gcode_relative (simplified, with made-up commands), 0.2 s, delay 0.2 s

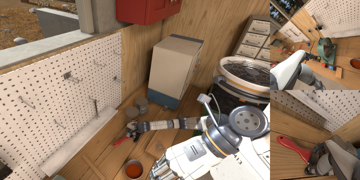R 383 -473 927, 0 -2 -100, 37 -93 2, 45, tips 15 15 124, 24 75 125, 7 75 125, -10 42 56, -22 42 51. L 383 -15 1407, 0 0 -100, -100 0 0, 96, tips 15 12 123, 21 -106 124, 4 -106 125, -13 -107 122, -28 -104 102. Camera 546 123 1809, -22 -76 -61, -97 23 5

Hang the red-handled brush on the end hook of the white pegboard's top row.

T1 G91 G1 X0.0 Y0.0 Z0.0 A0.0 B0.0 C0.0 S30.4
